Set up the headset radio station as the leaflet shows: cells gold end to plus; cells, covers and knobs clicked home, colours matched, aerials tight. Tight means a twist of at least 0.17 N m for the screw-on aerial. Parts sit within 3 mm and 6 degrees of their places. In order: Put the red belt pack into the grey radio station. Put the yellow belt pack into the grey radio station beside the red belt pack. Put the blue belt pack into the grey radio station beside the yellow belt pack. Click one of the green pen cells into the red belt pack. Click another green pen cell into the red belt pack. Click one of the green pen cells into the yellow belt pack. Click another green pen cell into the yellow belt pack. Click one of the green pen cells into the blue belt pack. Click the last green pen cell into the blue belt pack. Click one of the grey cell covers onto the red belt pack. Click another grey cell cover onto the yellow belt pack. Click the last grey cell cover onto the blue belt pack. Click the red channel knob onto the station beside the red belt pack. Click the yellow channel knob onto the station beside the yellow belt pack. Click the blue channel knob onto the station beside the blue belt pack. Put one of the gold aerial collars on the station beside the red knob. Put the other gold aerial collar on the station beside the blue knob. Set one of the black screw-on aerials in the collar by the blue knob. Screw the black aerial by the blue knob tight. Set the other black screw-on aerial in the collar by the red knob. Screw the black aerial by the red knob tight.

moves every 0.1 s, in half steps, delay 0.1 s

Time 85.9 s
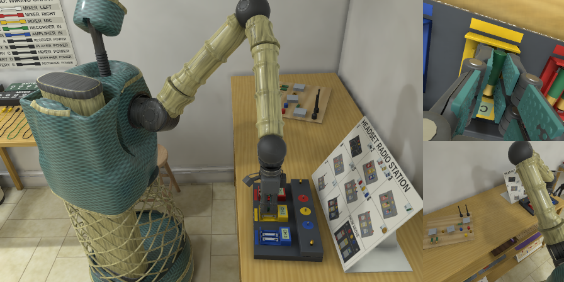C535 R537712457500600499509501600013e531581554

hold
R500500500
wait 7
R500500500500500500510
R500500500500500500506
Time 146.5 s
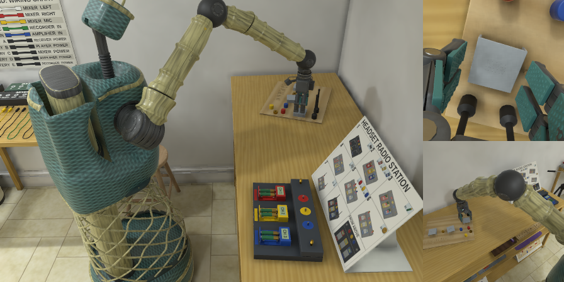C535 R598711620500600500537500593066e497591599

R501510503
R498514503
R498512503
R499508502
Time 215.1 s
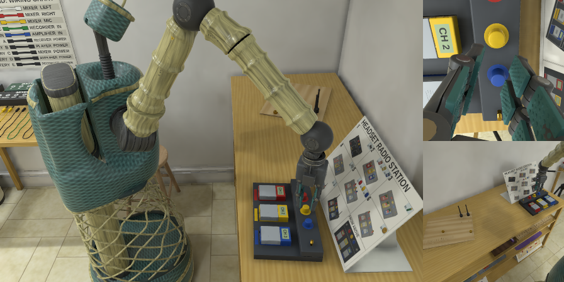C535 R564693452500600498591499460030e482560505

R495490622502486501500e475480564
R495498622502486501500e478486559
R495500624502486501500e479488557
R495500624502484501500e480490555
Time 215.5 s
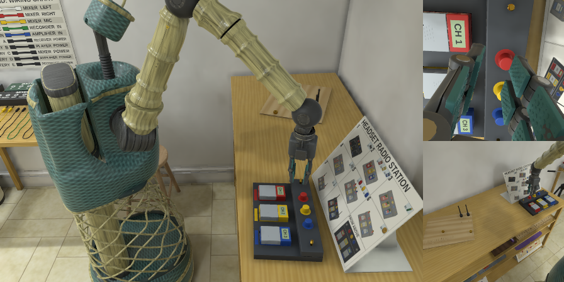C535 R563691478500600498595500469030e477557519

R494500623502484501500e481492554
R495500622503486499500
R496500623503486499500
R495500622502486501500
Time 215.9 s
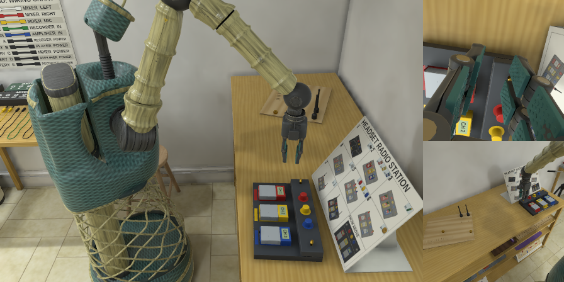C535 R562691505500600498598500480030e472555532

R496500623502486501500
R496500623503484499500e482500543
R495500622503484499500e484500539
R496500623504486500500
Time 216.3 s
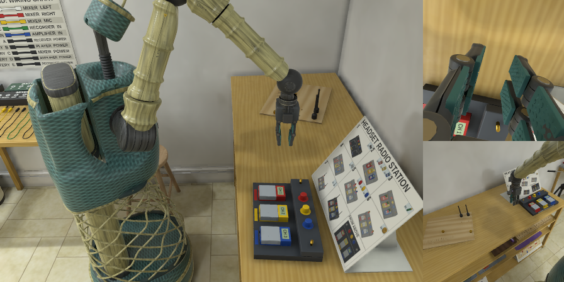C535 R560691531500600498600500491030e468556544

R497500625504486500500
R496500623502486501500
R496500620502486501500
R496500611503488499500
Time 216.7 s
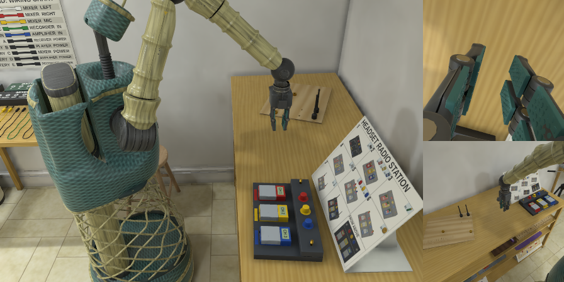C535 R559691558500600499600500502030e466558557

R498498596503492499500
R497500577503496499500
R499502555e502506513
R499504534502498501500e504504505
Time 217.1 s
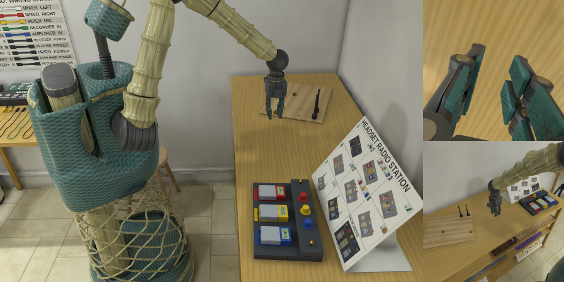C535 R558691577500600499600500507030e464560564

R501502514
hold
hold
hold
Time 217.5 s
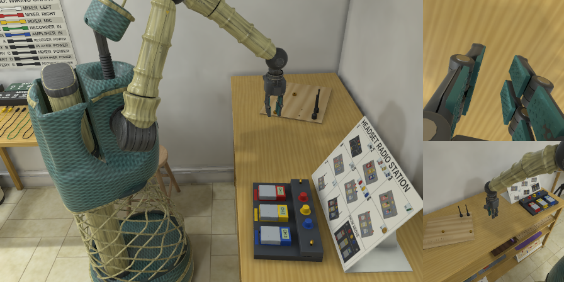C535 R558692580500600500600500508030e464560565

R499500502
R500502507500498500500
R503504515499496502500e511504502
R505508528498492503500e520508502
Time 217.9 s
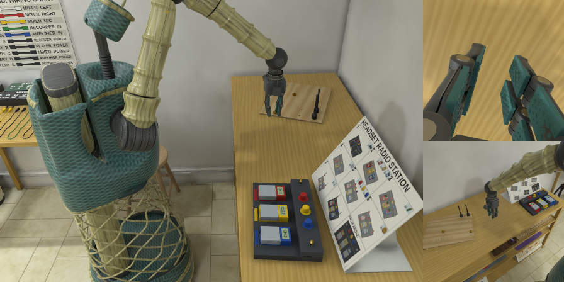C535 R558692581500600500600501509030e465560565

R509514540497490505500e526512503
R510518552496486507500e534518506
R511520562496484507500e540520507
R510522570496482507500e547522506
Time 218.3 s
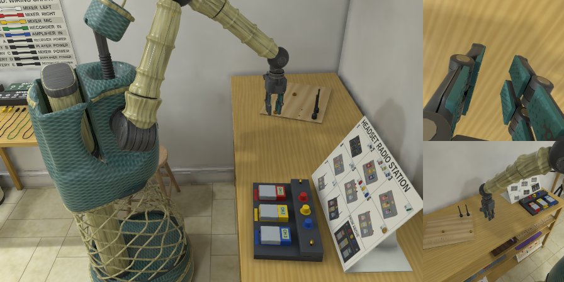C535 R560695590495600497598505517030e472564567

R511524580494480506500e552526507
R511526589494478506500e556532507
R511524597496476507500e561538507
R511522601499476506500e563542506
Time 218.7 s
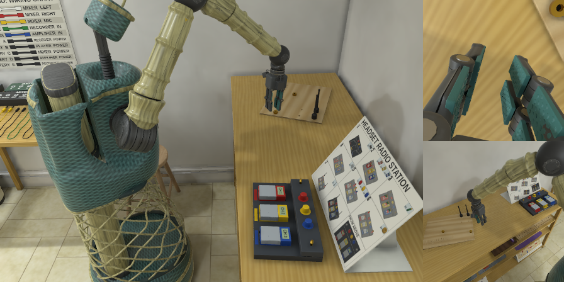C535 R562700608491599491594511532030e484571569

R512520604498478503500e565546507
R512518608499478502500e568550507
R513514609502480501500e569554505
R517510607503482499500e569558505
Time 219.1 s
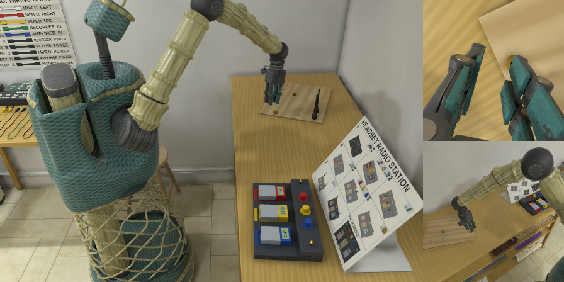C535 R565704631490599488587515547030e498582571

R520506602503484499500e567562504
R525500597504488498500e564564502
R530496589506492497500e560564500
R533492579507496495500e557564498
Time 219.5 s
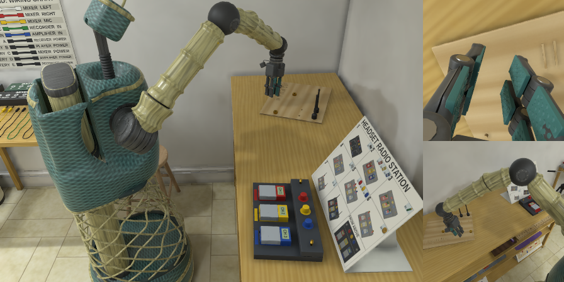C535 R570705653492599488582513556030e512596573

R539488569508498493500e553564496
R544488560508502493500e550566497
R549488547507506495500e547566495
R552488534507508495500e542562494
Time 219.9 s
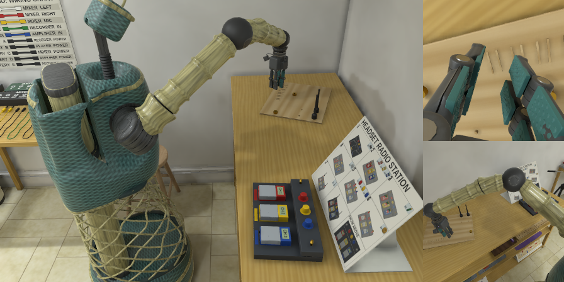C535 R578702667496600493582507557030e523611573

R552490525507510495500e538558494
R551492516507510495500e534552494
R549496507505512496500e527548493
R547496502504512498500e525546493
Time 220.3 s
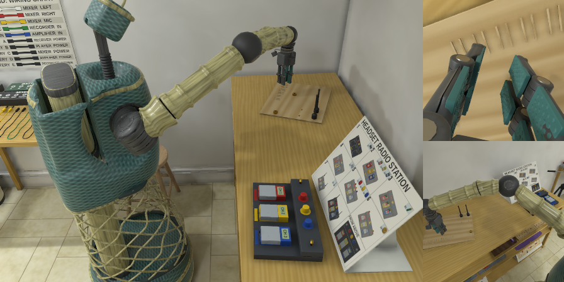C535 R590700672498600497586503551030e530623572

R543498497504510498500e522540494
R536500493504510498500e517530494
R529502494501508498500e510526494
R522500494501506498500e509518496
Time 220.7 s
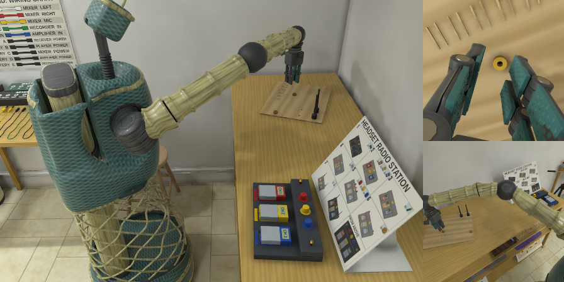C535 R599700671499600500590501543030e534630571

R514502496501504498500e506510497
hold
hold
hold
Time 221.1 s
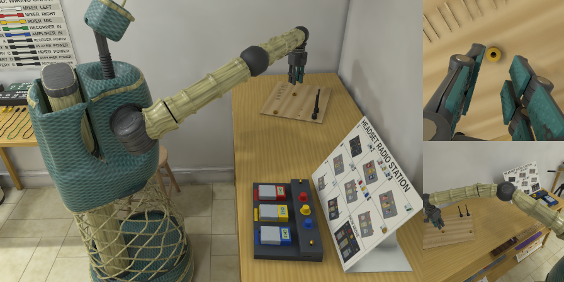C535 R601700670500600500591500541030e535631571

hold
hold
R500500500
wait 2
R500520500500498500500
R498538499500496500500
R498548499499496502500
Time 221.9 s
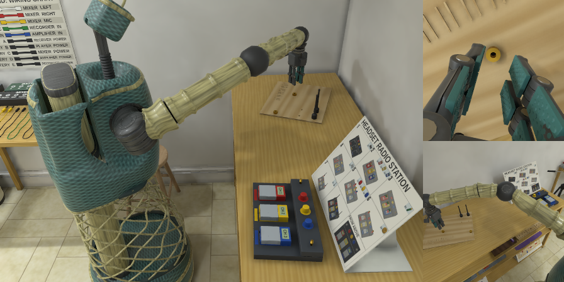C535 R601703670500600500591500542030e535633570

R500542500500496500500
R500526500500496500500
hold
hold
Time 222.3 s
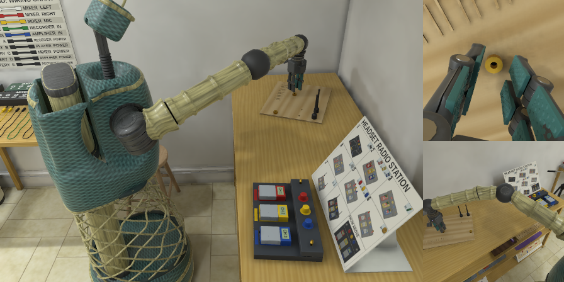C535 R601711670500600500589501545030e536635571

hold
R500520500e506514497
R500538500e507522495
R500538500
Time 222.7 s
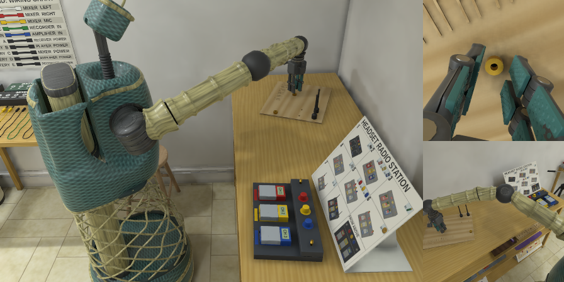C535 R601715670500600500589501545030e537638570

R500518500
R497506501
R500502500
hold
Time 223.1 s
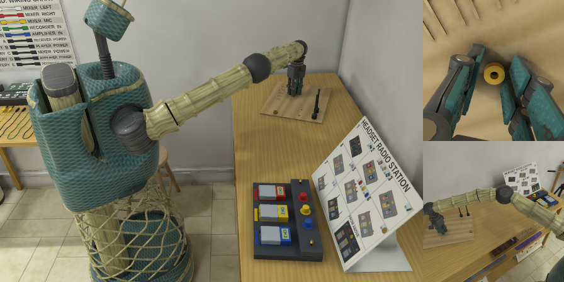C535 R601718670500600500589501545030e537639571

R500500500500500500479
hold
hold
hold
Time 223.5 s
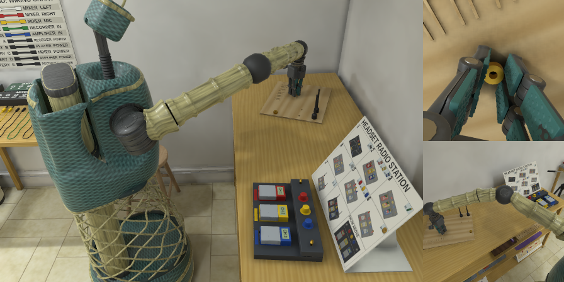C535 R601718670500600500589501545018e537639571

hold
hold
R500482500
R495464497
R475444488
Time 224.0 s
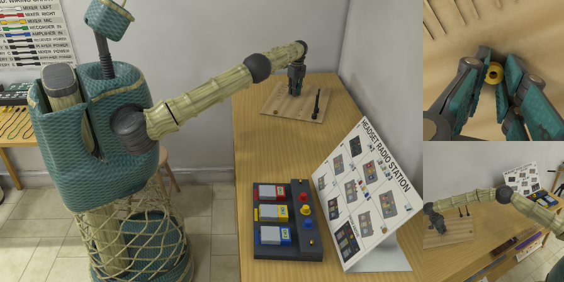C535 R602715670500600500589501545018e537637570

R454436476e497438450
R429446464e498430427
R410468453e497430417
R400484449499496502500e494436418
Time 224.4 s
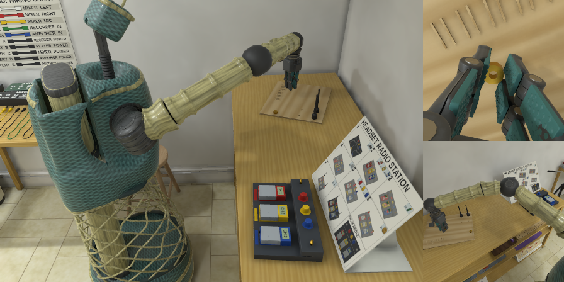C535 R590704664501600500589499545018e536622556

R398490448499492502500e491444423
R398492448501490503500e491450428
R396494447500490504500e489456431
R398494448498488503500e488460437
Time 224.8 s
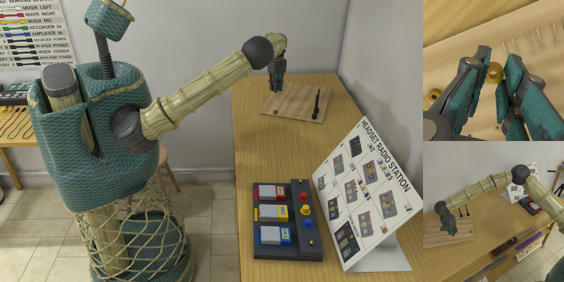C535 R568702653501600501587499550018e534610540

R398494448499488502500e486464441
R398494448499488502500e485464443
R396494447499488502500e483468446
R398492448499488502500e482470451
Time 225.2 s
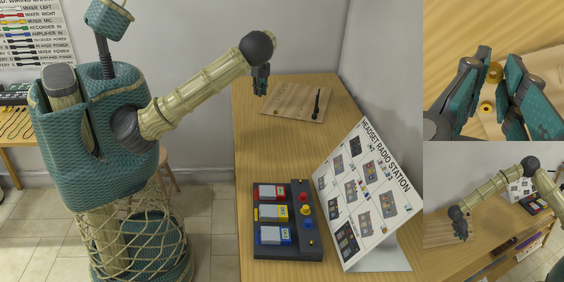C535 R547701641501600500582499557018e531602527

R400494449499488502500e480472454
R402494450498488503500e480472459
R405494452498488503500e483476462
R423496461499492502500e486482469
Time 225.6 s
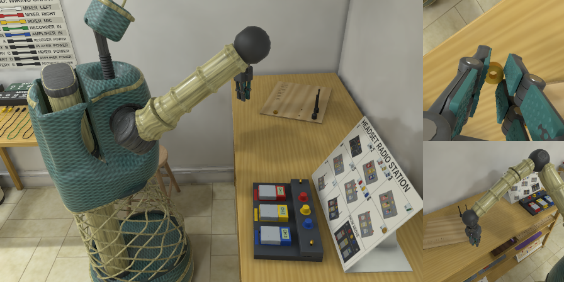C535 R525700630500600500576500564018e526596518

R444498473e489488480
R470498485
R490498497
hold
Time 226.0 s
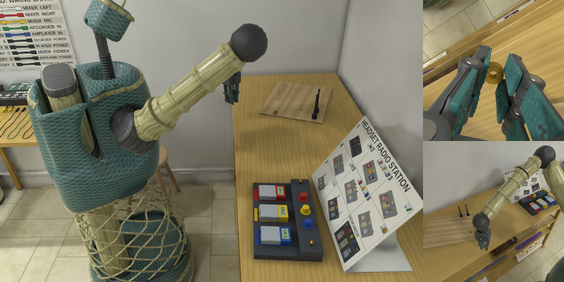C535 R516699625500600500575500566018e524594515

hold
hold
hold
B500500496
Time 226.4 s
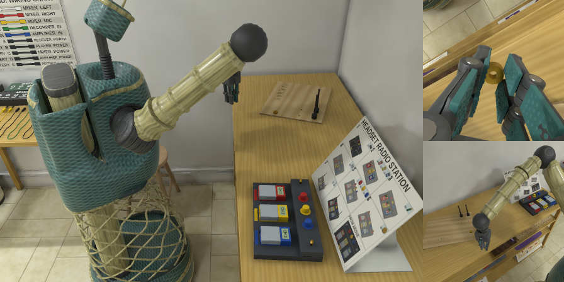C535 R516699625500600500575500566018e524594515

B500500484
B500500469
R500498496 B500500454
B500500442
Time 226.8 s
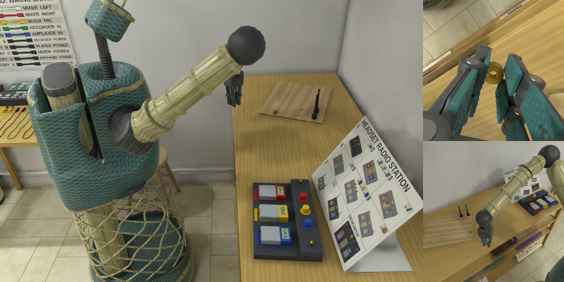C535 R520699613500600500580500560018e520594503

R499500497 B500500434
B500500431
B500500432
R500498500 B500500439
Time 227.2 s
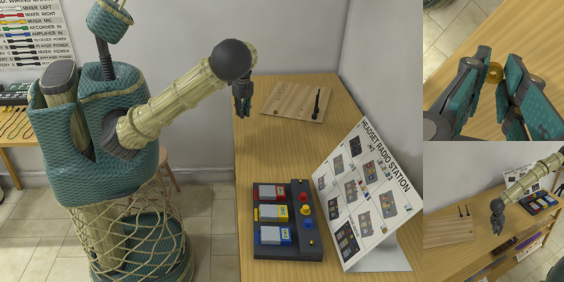C535 R528700584500600500591500543018e505594477

B500500448
B500500462
R500500504 B500500479
B503500492
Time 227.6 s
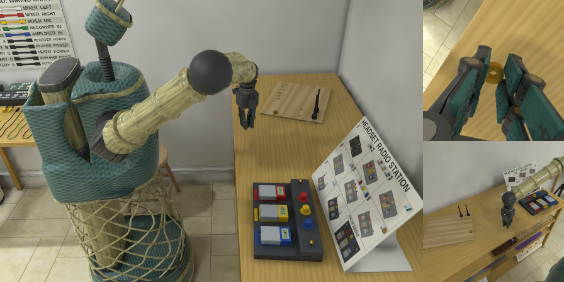C535 R529699567500600500595500532018e494594463

R500500504 B513500495
B527500490
B540499484
B550499480
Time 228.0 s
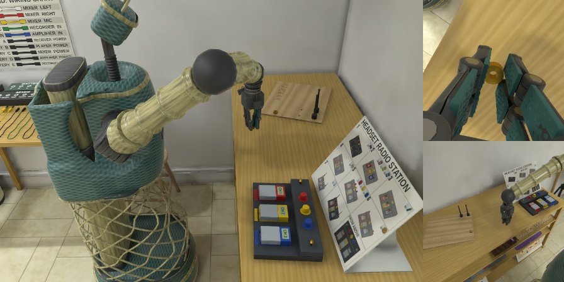C535 R540699563500600500596500529018e502594460

B556499480
B558499479
B556499479
B548499482
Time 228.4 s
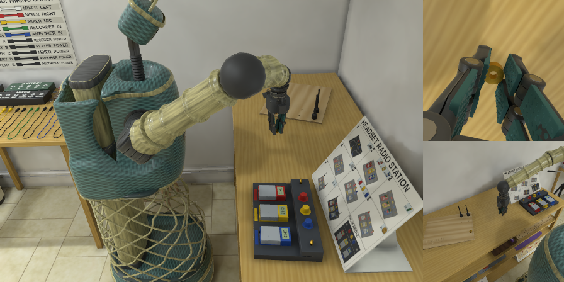C535 R564700554500600500597500523018e519594453

R497498501 B536500486
B522500492
hold
hold
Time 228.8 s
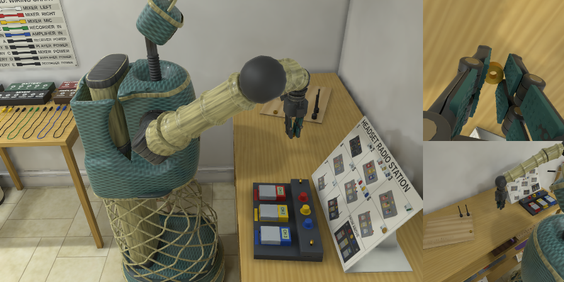C535 R574700549499600500598500520018e527594450

hold
hold
hold
hold
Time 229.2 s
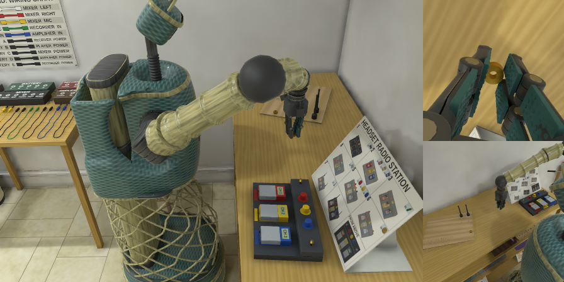C535 R574700549500600500598500520018e527594450

R498484496
R498472487
R497468468500498500500e475498467
R497470450500494500500e467506449
